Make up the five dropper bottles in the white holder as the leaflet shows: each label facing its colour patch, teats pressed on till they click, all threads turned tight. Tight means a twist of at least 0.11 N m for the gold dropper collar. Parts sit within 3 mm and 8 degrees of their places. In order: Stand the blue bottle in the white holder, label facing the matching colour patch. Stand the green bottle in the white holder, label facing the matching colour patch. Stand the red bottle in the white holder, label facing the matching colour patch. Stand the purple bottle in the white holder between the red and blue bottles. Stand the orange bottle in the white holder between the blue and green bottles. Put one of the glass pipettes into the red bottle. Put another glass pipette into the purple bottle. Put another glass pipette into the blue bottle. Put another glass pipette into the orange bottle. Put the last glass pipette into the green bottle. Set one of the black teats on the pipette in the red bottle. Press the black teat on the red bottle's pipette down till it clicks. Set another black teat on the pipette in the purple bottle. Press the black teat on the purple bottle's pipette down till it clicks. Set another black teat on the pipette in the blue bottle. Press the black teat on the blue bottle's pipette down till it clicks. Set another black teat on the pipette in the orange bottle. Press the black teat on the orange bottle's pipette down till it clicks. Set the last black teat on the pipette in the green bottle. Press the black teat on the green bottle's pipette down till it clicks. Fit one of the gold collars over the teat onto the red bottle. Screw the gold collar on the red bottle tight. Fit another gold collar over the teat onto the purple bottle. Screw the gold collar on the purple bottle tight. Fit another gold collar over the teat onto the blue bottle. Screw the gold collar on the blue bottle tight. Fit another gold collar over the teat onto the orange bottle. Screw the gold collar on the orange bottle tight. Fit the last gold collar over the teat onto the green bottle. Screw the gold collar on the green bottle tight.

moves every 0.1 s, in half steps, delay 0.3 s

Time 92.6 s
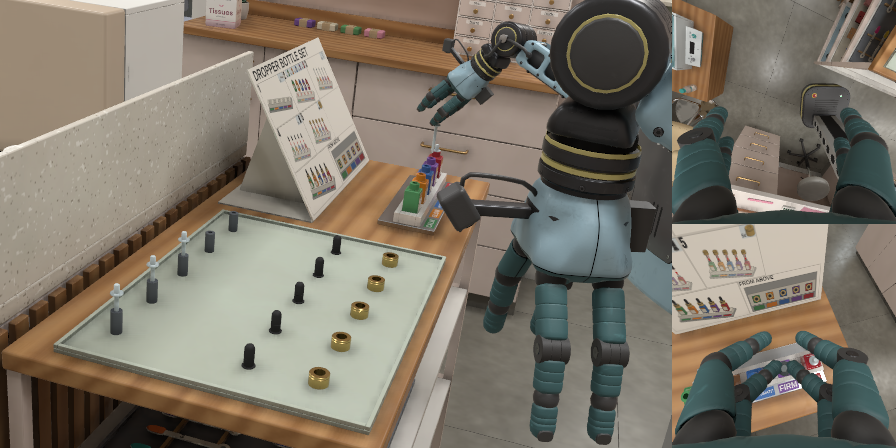C522 R561603671445577533551500586023t519480631i519520631m481510632r481490632e639583598 L546573378500600500493500600112t519566631i519434631m481434631r481566631e611551356

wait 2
R502522499
R502544499
R502560499
R503566500e502524487
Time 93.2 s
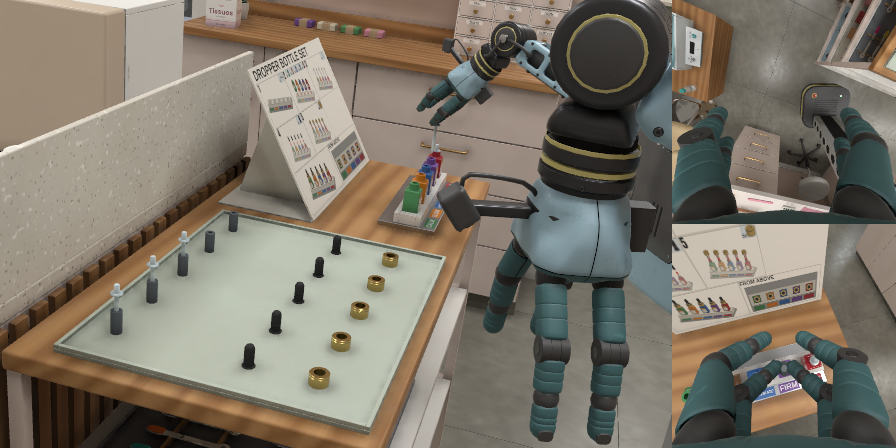C522 R560604671445577533551500586023t519480631i519520631m481510632r481490632e639584598 L546573378500600500493500600112t519566631i519434631m481434631r481566631e611551356

R503568500
R502566499
R502548499
hold
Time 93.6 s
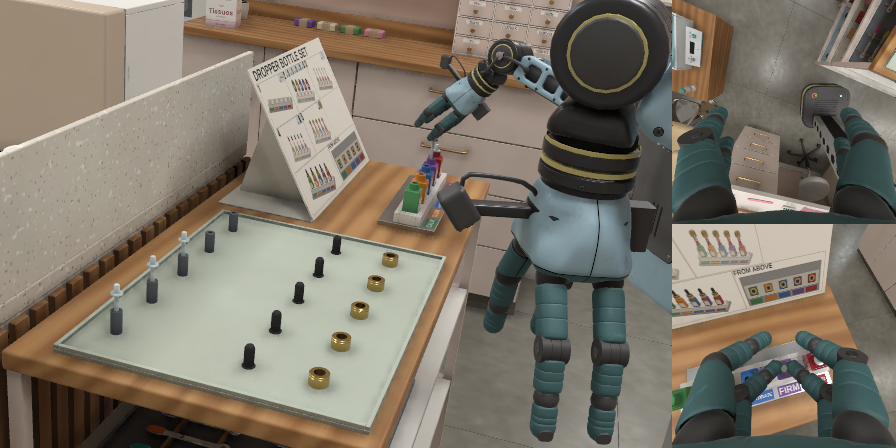C522 R560614671445577533551500586023t519480631i519520631m481510632r481490632e640587596 L546573378500600500493500600112t519566631i519434631m481434631r481566631e611551356

hold
hold
hold
Rm500505500r500495500
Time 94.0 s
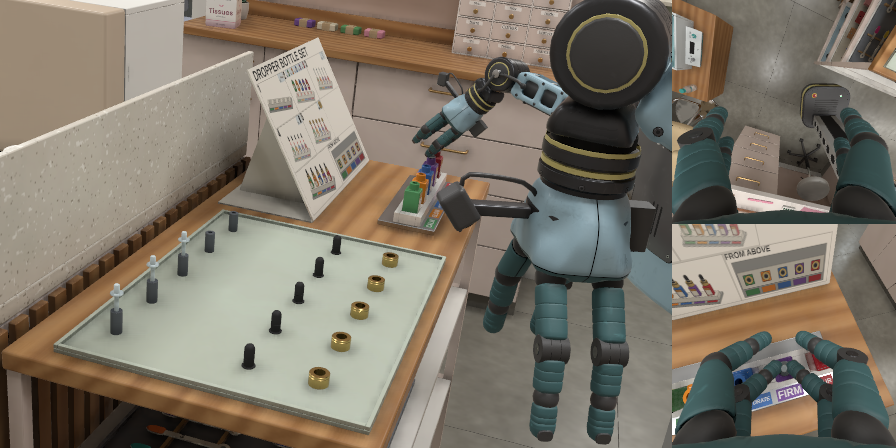C522 R560620671445577533551500586023t519480631i519520631m481510632r481490632e640588595 L546573378500600500493500600112t519566631i519434631m481434631r481566631e611551356

Rm500504499r500496499
Rm500504499r500496499
Rm500504499r500496499
Rm500506500r500494500
Rm500506500r500494500
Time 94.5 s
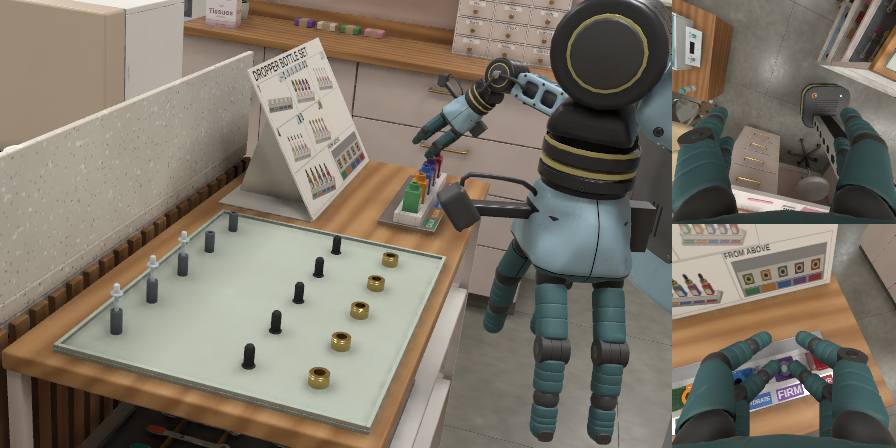C522 R561620671445577533551500586023t519480631i519520631m481513631r481487631e640588595 L546573378500600500493500600112t519566631i519434631m481434631r481566631e611551356

hold
hold
hold
R490472482500498500500
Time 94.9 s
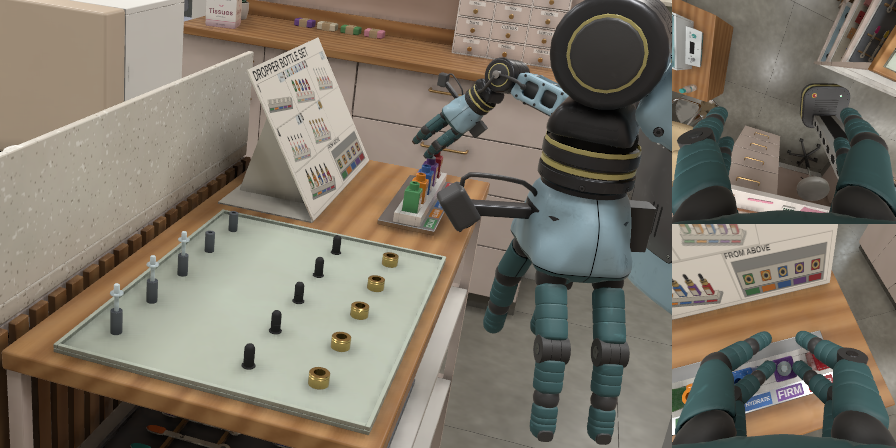C522 R561620671445577533551500586023t519480631i519520631m481519631r481481631e640588595 L546573378500600500493500600112t519566631i519434631m481434631r481566631e611551356

R476450463500496500500e504492502
R453452435500494500500e504496499
R435470411500490500500e503502497
R423488394500488500500e499504498
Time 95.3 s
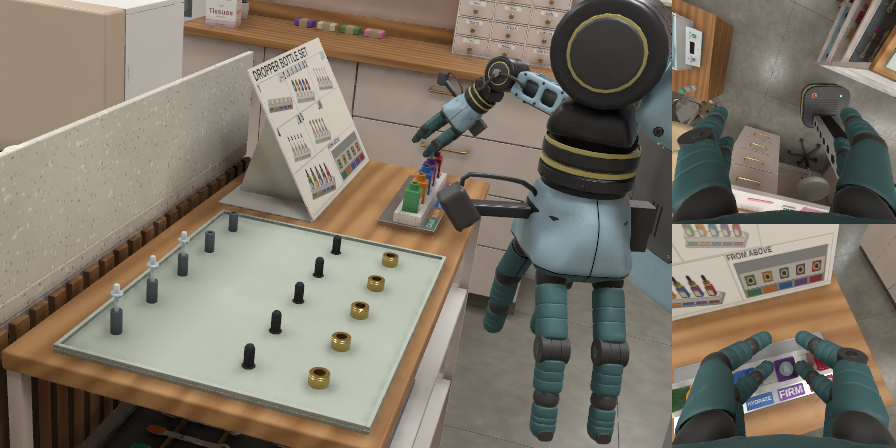C522 R560618669445577532551500586023t519480631i519520631m481520631r481480631e640588595 L546573378500600500493500600112t519566631i519434631m481434631r481566631e611551356

R418496385498486501500e496502501 L502500499
R417498384498486501500e491500505
R416498382498486501500e484498512
R417500381498486501500e476496515
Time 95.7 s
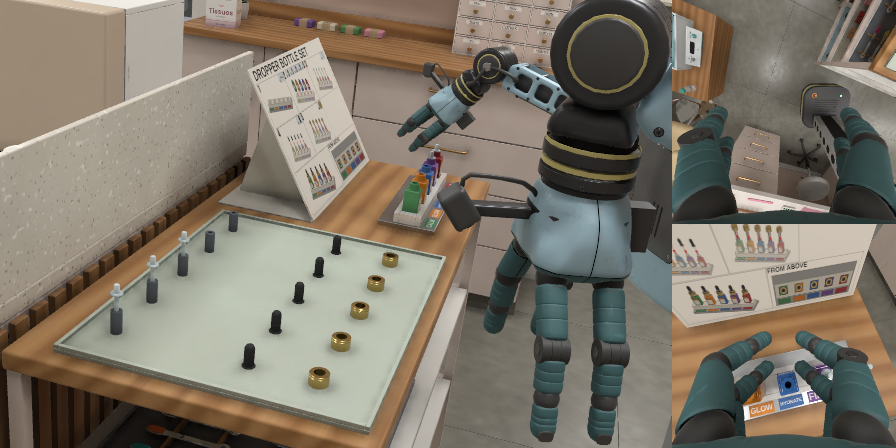C522 R548614653443577530546499589023t519480631i519520631m481520631r481480631e641588595 L546573378500600500493500600112t519566631i519434631m481434631r481566631e611551356

R417500381498486501500e467494521
R418500383498486501500e460490524
R417498384498486501500e451486529
R417498384498486501500e441480533
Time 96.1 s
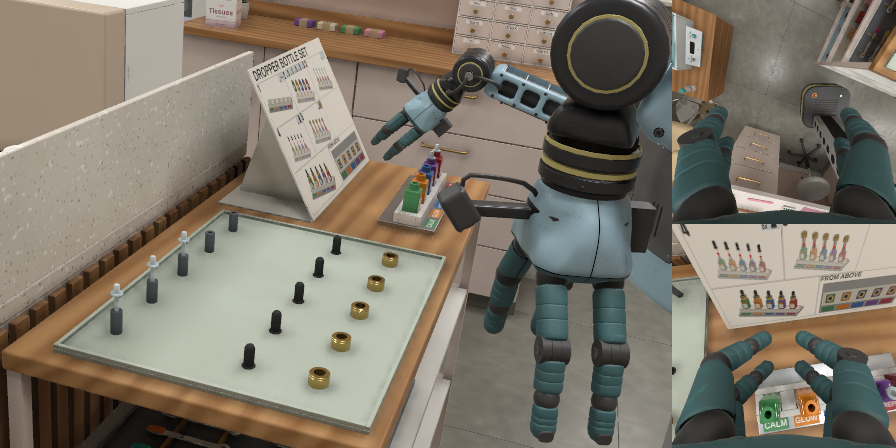C522 R534614634441577526539500592023t519480631i519520631m481520631r481480631e637587597 L546573377500600500493500600112t519566631i519434631m481434631r481566631e611551356

R417498384498486501500e432474535
R414500387500486500500
R412500391500486500500e409438542
R408498392500486500500e395414541
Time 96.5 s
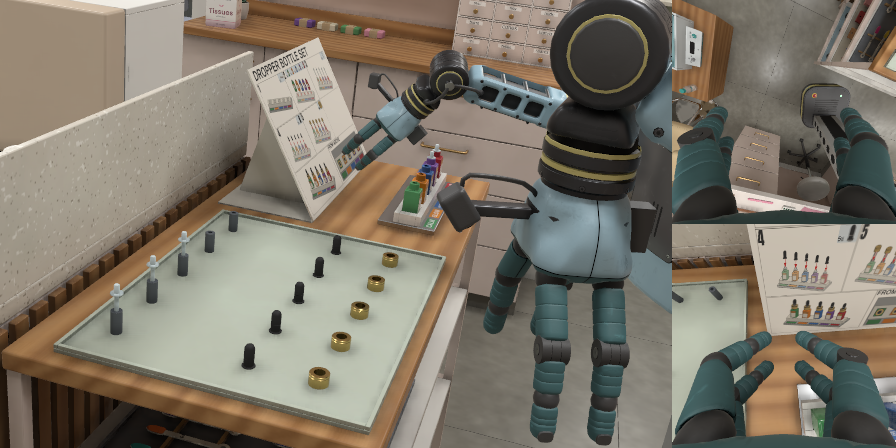C522 R520614616439577521533500595023t519480631i519520631m481520631r481480631e628584603 L546573377500600500493500600112t519566631i519434631m481434631r481566631e611551356

R406500393498486501500e382402532
R405500395498486501500e373406519
R402500394498486501500
R399500394498486501500
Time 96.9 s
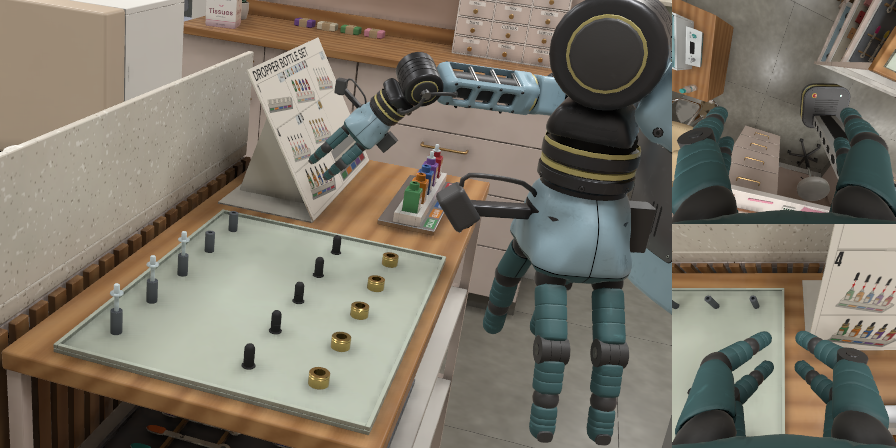C522 R505613599438577517526499597023t519480631i519520631m481520631r481480631e612572609 L546573377500600500493500600112t519566631i519434631m481434631r481566631e611551356

R399500394498486501500
R401500396498486501500
R399498397498486501500
R399498397498486501500
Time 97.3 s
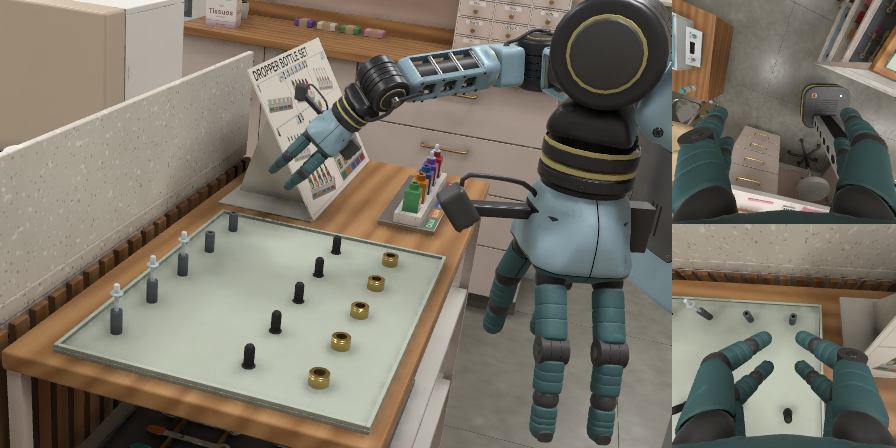C522 R488614582437577513519499598023t519480631i519520631m481520631r481480631e591559609 L546573377500600500493500600112t519566631i519434631m481434631r481566631e611551356

R399496397498486501500
R399496397498486501500
R402500400500488503500
R414518411500490503500
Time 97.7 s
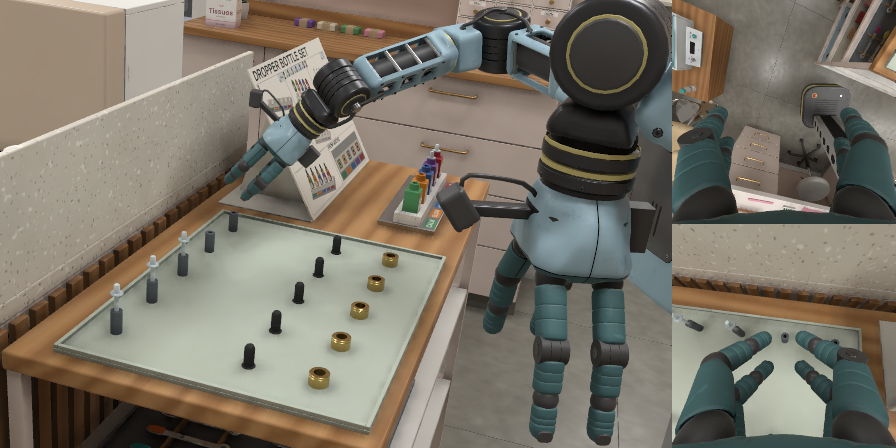C522 R472614566437577508512500599023t519480631i519520631m481520631r481480631e570552599 L546573377500600500493500600112t519566631i519434631m481434631r481566631e611551356

R431536427500490503500
R456534453
R477520477
hold
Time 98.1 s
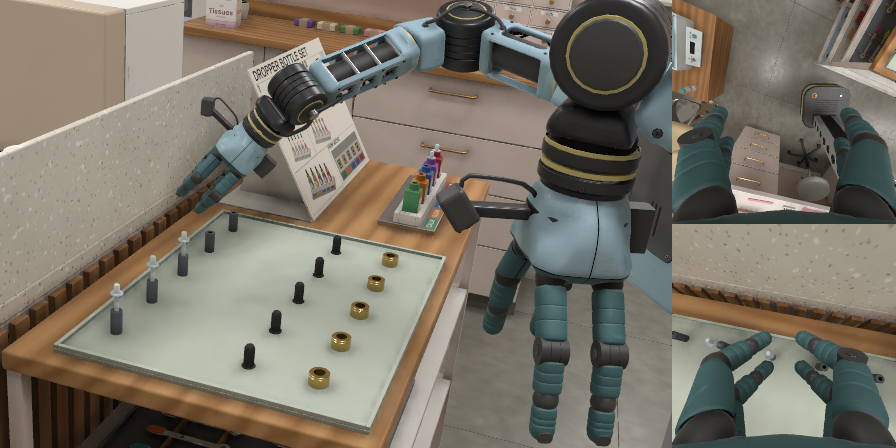C522 R458616552437577504506499600023t519480631i519520631m481520631r481480631e558551589 L546573377500600500493500600112t519566631i519434631m481434631r481566631e611551356

hold
R501500502498500501500
hold
R501512502
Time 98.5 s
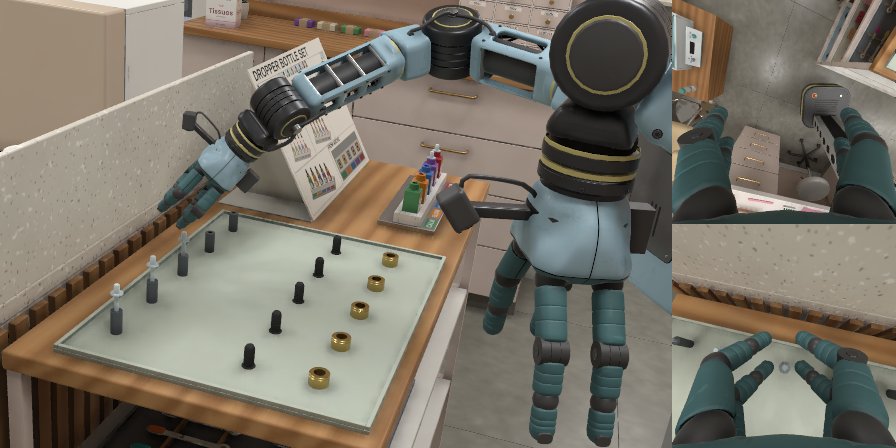C522 R454619548436577503504500600023t519480631i519520631m481520631r481480631e552553583 L546573377500600500493500600112t519566631i519434631m481434631r481566631e611552356

R501536502
R503546500
hold
hold
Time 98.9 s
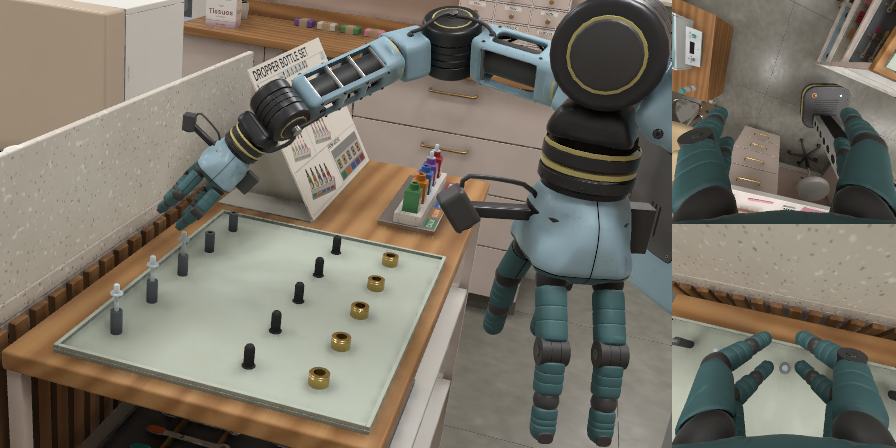C522 R454621548436577502504500600023t519480631i519520631m481520631r481480631e552554583 L546573377500600500493500600112t519566631i519434631m481434631r481566631e611552356

hold
hold
R503500503
hold
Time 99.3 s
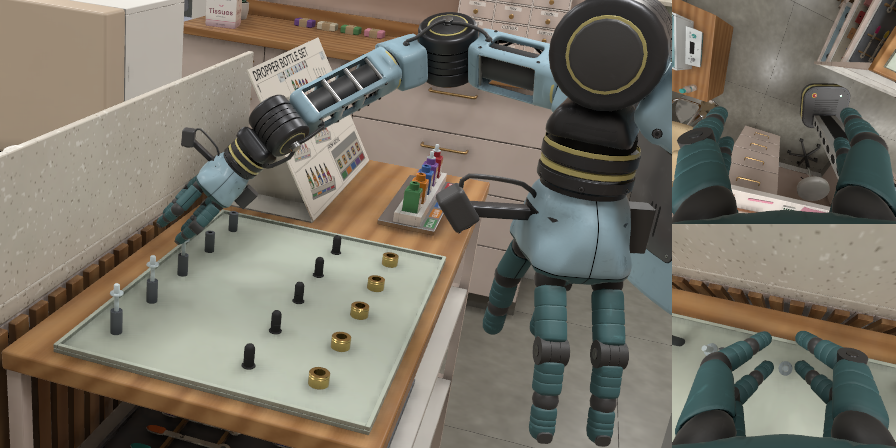C522 R454626548436577502504500600023t519480631i519520631m481520631r481480631e551556583 L546573377500600500493500600112t519566631i519434631m481434631r481566631e611552356

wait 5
R504500502
hold
hold
R503498503
hold
hold
hold
Rm500496501r500504501
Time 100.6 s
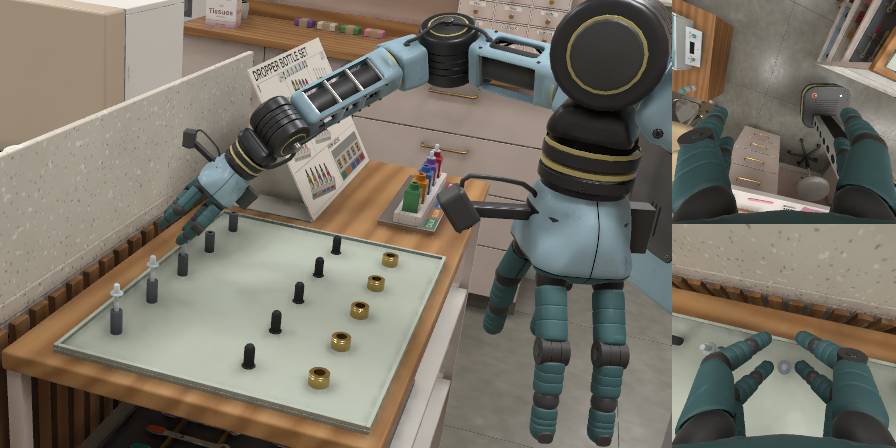C522 R454626548436577502504500600023t519480631i519520631m481520631r481480631e552556583 L546573377500600500493500600112t519566631i519434631m481434631r481566631e611552356

hold
Rm500496501r500504501
Rm500495500r500506500
Rm500494500r500507499
Rm500494499r500507499
Rm500494499
